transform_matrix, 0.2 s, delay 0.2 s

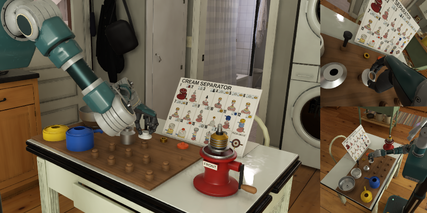R 511 -206 858, -1 -1 -100, 87 -49 -1, 26, tips 15 26 124, 23 67 125, 6 67 125, -10 42 59, -22 40 54. Camera -517 -962 1329, 80 53 -27, 56 -83 2
matrix: 0.493 0.870 -0.011 0.511 0.870 -0.493 -0.006 -0.206 -0.010 -0.007 -1.000 0.858; gripper: 0.026; thumb: 0.015 0.026 0.124; index: 0.023 0.067 0.125; middle: 0.006 0.067 0.125; ring: -0.010 0.042 0.059; little: -0.022 0.040 0.054

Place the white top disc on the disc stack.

matrix: 0.580 0.814 -0.008 0.493 0.814 -0.580 -0.011 -0.277 -0.014 0.000 -1.000 0.923; gripper: 0.011; thumb: 0.015 0.030 0.123; index: 0.023 0.065 0.125; middle: 0.006 0.065 0.124; ring: -0.010 0.041 0.059; little: -0.021 0.040 0.054
